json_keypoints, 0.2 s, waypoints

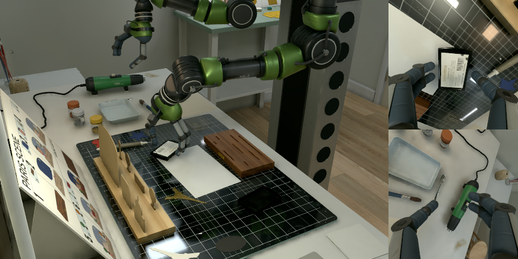R 423 -344 157, 48 -22 -85, 42 -79 44, 57, tips 0 -38 145, 12 36 146, -12 36 146. L 455 82 35, 0 0 -100, 52 -85 0, 69, tips 0 44 145, 12 -42 147, -12 -42 147. Base. Camera 861 1024 634, -41 -78 -47, -89 46 0
{"right": {"points": [365.0, -318.2, 258.9, 406.6, -313.8, 140.1, 438.8, -374.7, 173.9], "thumb": [0.0, -37.5, 145.2], "index": [11.5, 36.3, 146.4], "middle": [-11.5, 36.3, 146.4]}, "left": {"points": [454.9, 81.7, 154.9, 478.1, 43.8, 34.9, 431.6, 119.6, 35.0], "thumb": [0.0, 43.7, 145.5], "index": [11.5, -42.4, 146.6], "middle": [-11.5, -42.3, 146.5]}, "base": [0.0, 0.0, 0.000]}

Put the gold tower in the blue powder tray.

{"right": {"points": [365.0, -317.7, 259.6, 406.6, -313.1, 140.7, 439.0, -374.5, 174.8], "thumb": [0.0, -38.5, 145.0], "index": [11.5, 36.7, 146.4], "middle": [-11.5, 36.7, 146.4]}, "left": {"points": [455.3, 81.3, 188.9, 478.0, 43.1, 68.7, 431.7, 120.3, 69.2], "thumb": [0.0, 44.2, 145.5], "index": [11.5, -43.1, 146.5], "middle": [-11.5, -43.0, 146.5]}, "base": [-0.3, -0.1, 0.000]}
